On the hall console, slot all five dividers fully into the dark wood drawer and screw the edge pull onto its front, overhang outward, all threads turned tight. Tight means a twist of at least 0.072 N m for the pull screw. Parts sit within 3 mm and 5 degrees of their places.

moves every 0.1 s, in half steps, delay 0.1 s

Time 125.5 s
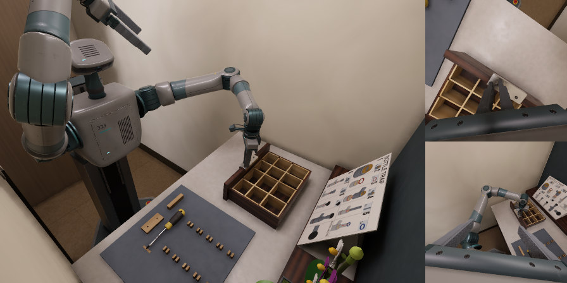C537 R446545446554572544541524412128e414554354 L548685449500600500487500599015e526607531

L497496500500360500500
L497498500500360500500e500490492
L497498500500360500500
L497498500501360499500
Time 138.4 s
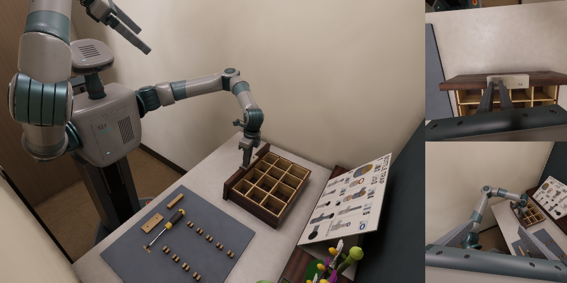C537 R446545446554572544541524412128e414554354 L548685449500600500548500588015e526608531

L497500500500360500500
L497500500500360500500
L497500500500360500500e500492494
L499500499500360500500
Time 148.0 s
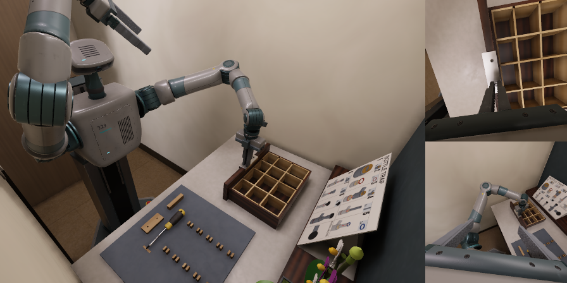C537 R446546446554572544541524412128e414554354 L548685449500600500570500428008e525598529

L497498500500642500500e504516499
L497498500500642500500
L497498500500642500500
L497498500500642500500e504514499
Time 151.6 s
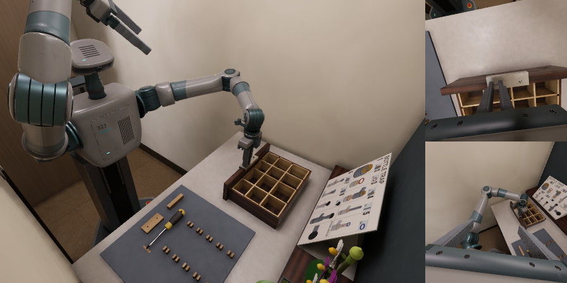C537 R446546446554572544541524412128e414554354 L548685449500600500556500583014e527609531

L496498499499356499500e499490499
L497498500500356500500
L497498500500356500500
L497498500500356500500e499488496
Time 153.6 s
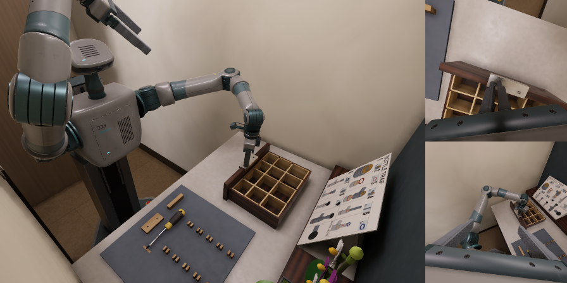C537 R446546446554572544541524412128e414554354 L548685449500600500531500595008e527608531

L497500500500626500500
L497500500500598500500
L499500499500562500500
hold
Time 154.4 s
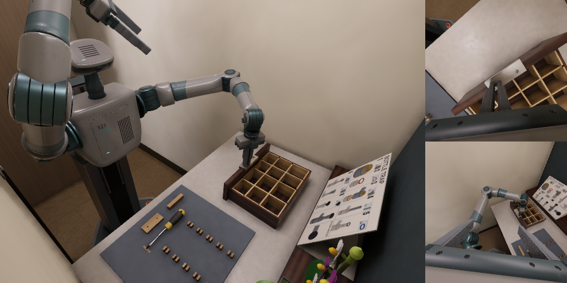C537 R446545446554572544541524412128e415554354 L548685449500600500592500540008e527610531

L497500500500498500508
hold
hold
hold
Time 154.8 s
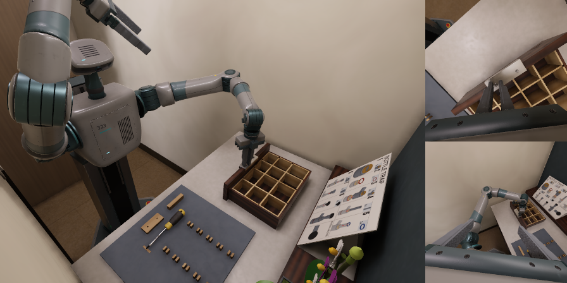C537 R446546446554572544541524412128e415554354 L548685449500600500591500540016e527610531

L497498500500492500500
L497494500500484500504e500492494
L497484500500468500500
L499476501500452500500
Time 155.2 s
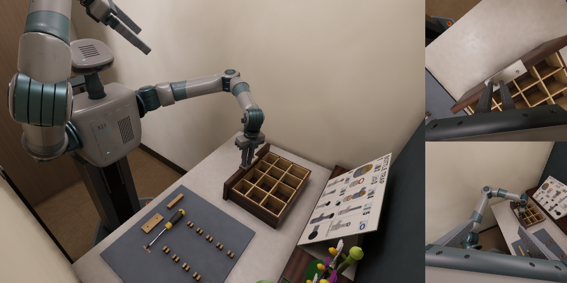C537 R446546446554572544541524412128e415554354 L548685449500600500589500545020e527610531

L500476503500430500500
L503480506500410500500
L506488509500390500500e497488503
L508494511500378500500e497488503
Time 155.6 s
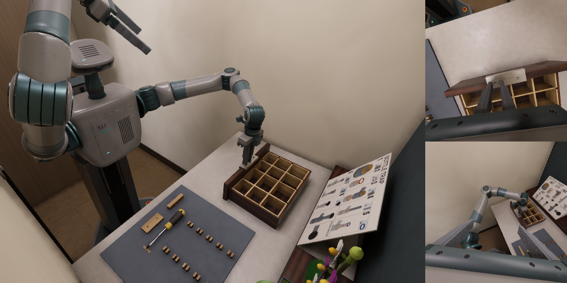C537 R446545446554572544541524412128e414554354 L548682450500600500565500576020e526608531

L508496514501370499500e497490506
L510496516501364499500e497494506
L510498516501362499500e497494506
L510498516500362500500e497494506
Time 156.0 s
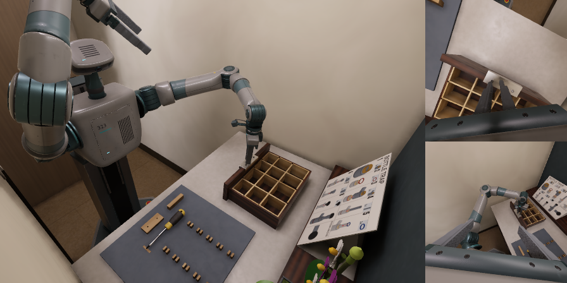C537 R446546446554572544541524412128e414554354 L550681452500600500498500600020e526606533

L511498514500362500500e497494506
L511498514499362499500e497494506
L510498513499364499500e497494506
L508498514500364500500e497494506
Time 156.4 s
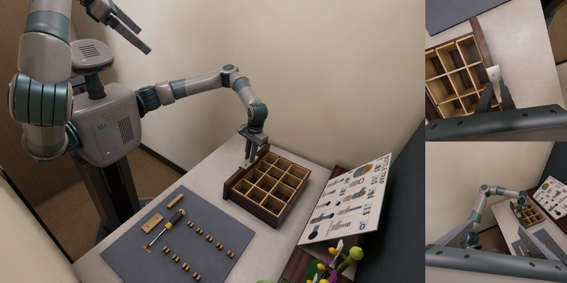C537 R446546446554572544541524412128e414554354 L552681454500600500429500570020e525605534

L510498516500362500500e499494501
L510498516500362500500e497494506
L510498516500362500500e497494506
L510500516500362500500
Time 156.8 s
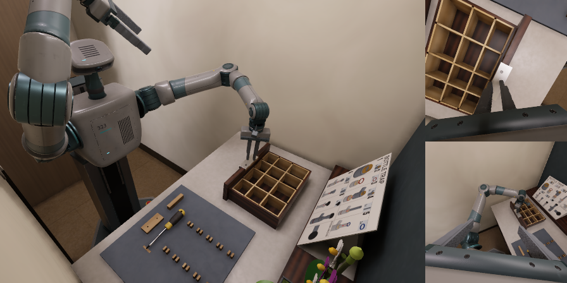C537 R446545446554572544541524412128e414554354 L554682457500600500400500502020e524604536

L510498516500362500500
L510498516501362499500
L510498516501362499500e499494501
L510498513501364499500e497488500
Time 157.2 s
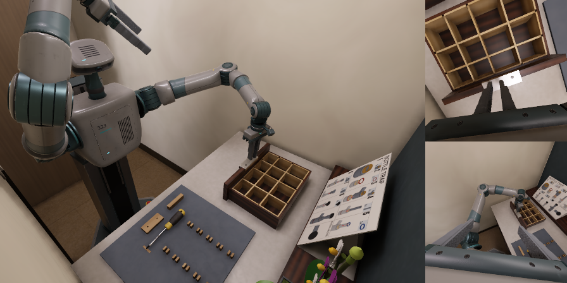C537 R446545446554572544541524412128e414554354 L556682459500600500427500431020e524603537

L510498513500364500500e497488500
L507498513500362500500e497490500
L505498511500362500500e499492499
L504498507500362500500e499492499
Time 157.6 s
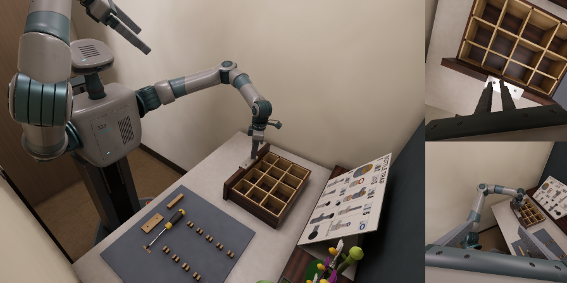C537 R446546446554572544541524412128e414554354 L558682462500600500495500400020e523602538

L501498504501364499500e500490494
L499498501501366499500
L497496500501374499500
L497496500500384500500
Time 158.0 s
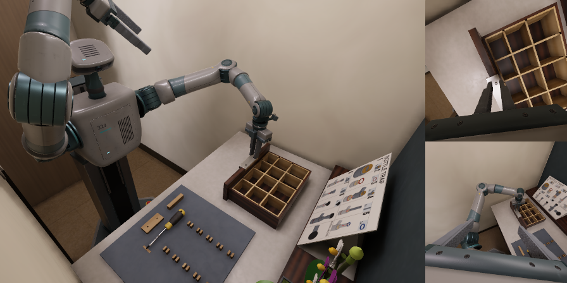C537 R446545446554572544541524412128e414554354 L559682462500600500565500424020e523600538

L497496500500402500500e499490493
L499498501500420500500
L497498500500442500500
L497498500500462500500
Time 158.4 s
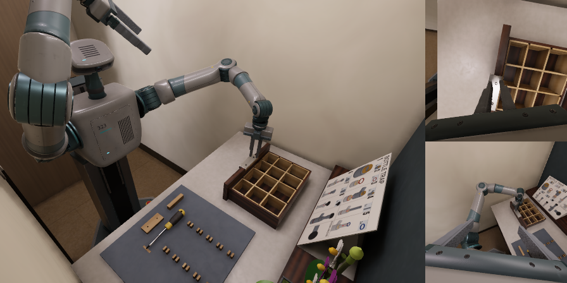C537 R446546446554572544541524412128e414554354 L559682462500600500595500469020e522599538

L497496500500478500500
hold
hold
hold
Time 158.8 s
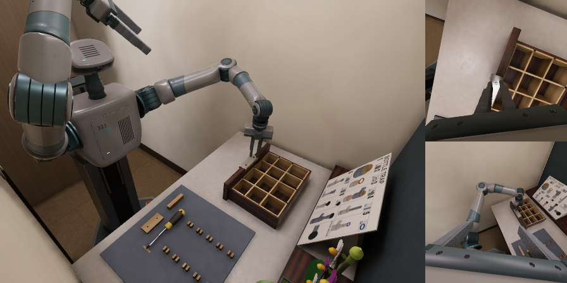C537 R446545446554572544541524412128e414554354 L559682463500600500598500482020e522598538

L496498499
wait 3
L497504500500500500497
L497510500
L497514500
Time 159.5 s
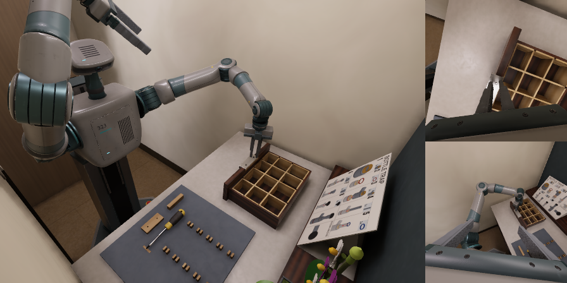C537 R446545446554572544541524412128e414554354 L559682462500600500598500482017e522598538

L497510500
L497506500
L497502500500506500483
L497500500500534500500
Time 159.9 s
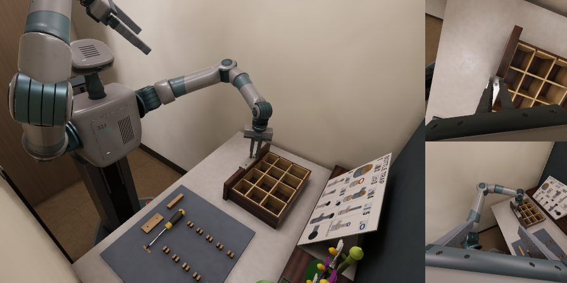C537 R446546446554572544541524412128e414554354 L559684462500600500598500482008e522599538

L497500500500568500500e503506497
L497500500500602500500
L497498500500626500500
L497498500500638500500e503512500
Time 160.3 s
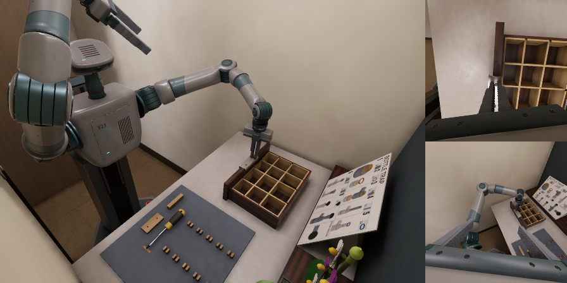C537 R446545446554572544541524412128e414554354 L559684462500600500584500446008e523600538

L497498500500644500500
L497498500499644499500
L497498500499646499500e503512500
L497498500500646500500
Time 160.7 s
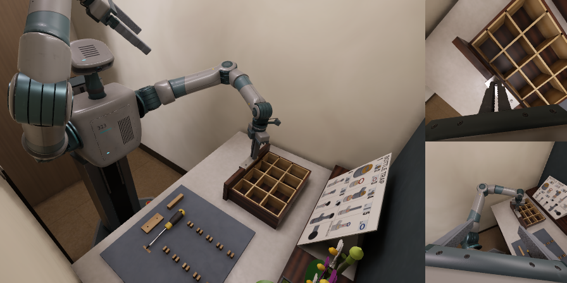C537 R446546446554572544541524412128e414554354 L559684462500600500521500402008e523602538

L497498500500646500500
L497498500500646500500
L497498500500646500500e503508497
L497498500500646500500
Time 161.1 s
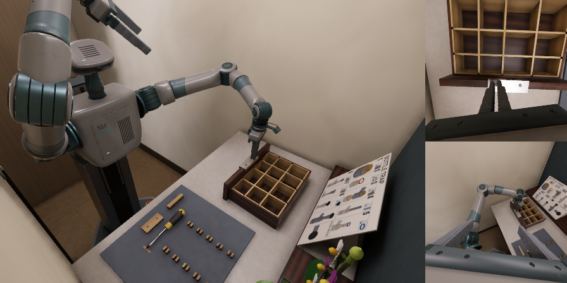C537 R446546446554572544541524412128e414554354 L559684462500600500443500418008e523604539

L497498500500646500500
L497498500500646500500
L497498500500644500500e503510497
L497498500500644500500
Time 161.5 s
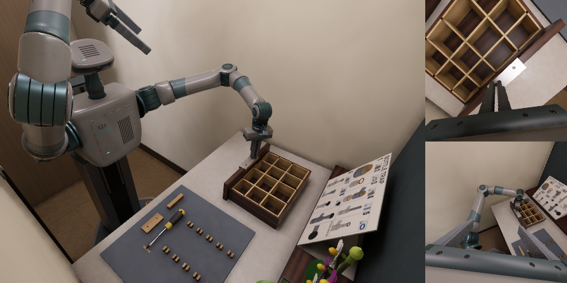C537 R446545446554572544541524412128e414554354 L559684462500600500401500485008e523606539

L497498500500646500500
L497498500500646500500
L497498500500646500500e503510497
L497498500500646500500
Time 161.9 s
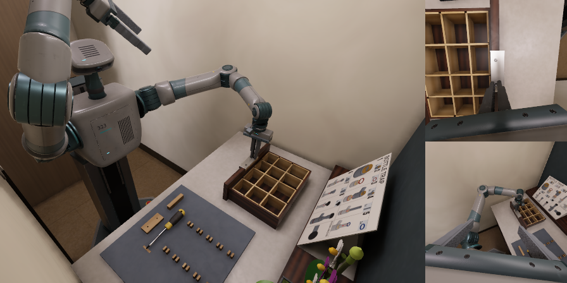C537 R446545446554572544541524412128e414554354 L559684462500600500421500562008e524607540

L497498500500646500500
L497498500500646500500e503506494
L497498500500646500500
L497498500500646500500
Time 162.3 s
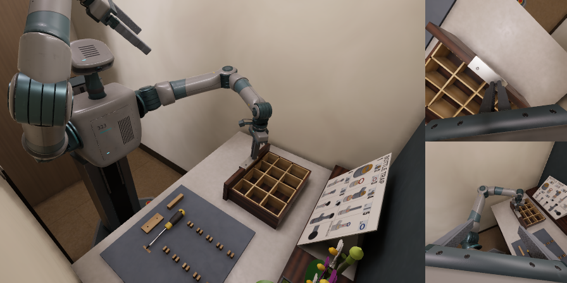C537 R446546446554572544541524412128e414554354 L559684462500600500491500600008e524609540

L497498500500644500500e503506494
L497498500501634499500
L497498500501616499500
L497498500501580499500
